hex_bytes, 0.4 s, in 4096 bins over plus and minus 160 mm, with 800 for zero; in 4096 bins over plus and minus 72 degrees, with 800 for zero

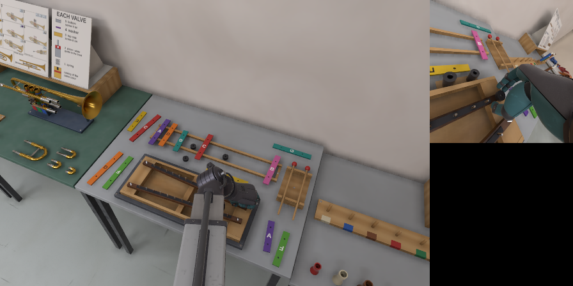R 102 936 520, 1 100 0, 98 -1 22, 33, tips 16 24 122, 24 72 123, 6 72 123, -8 31 78, -18 32 70. Base. Camera 1000, 0 76 65, 100 -1 0

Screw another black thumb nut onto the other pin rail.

8367DC74F8067F57F2A52800800800800800800800800800800800800800800800800800800
